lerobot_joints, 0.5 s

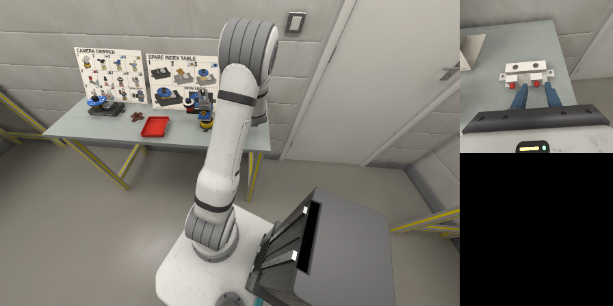R joints 84 29 122 -35 -22 22, 170 -590 57, 29 -69 -67, -92 -39 0, 35. Torso joints 407. Base. Head -62 52. Camera -41 84 632, 29 -55 -79, -88 -47 0
{"j1.pos": 84.0, "j2.pos": 28.7, "j3.pos": 122.0, "j4.pos": -35.5, "j5.pos": -21.6, "j6.pos": 22.1, "grip.pos": 32, "t1.pos": 407.2, "forward.pos": 0.0, "left.pos": 0.0, "turn_left.pos": 0.0, "pan.pos": -62.1, "tilt.pos": 51.9}

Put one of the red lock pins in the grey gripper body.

{"j1.pos": 83.7, "j2.pos": 32.9, "j3.pos": 119.7, "j4.pos": -33.4, "j5.pos": -22.2, "j6.pos": 20.3, "grip.pos": 32, "t1.pos": 407.2, "forward.pos": 0.1, "left.pos": 0.0, "turn_left.pos": 0.0, "pan.pos": -62.1, "tilt.pos": 51.9}
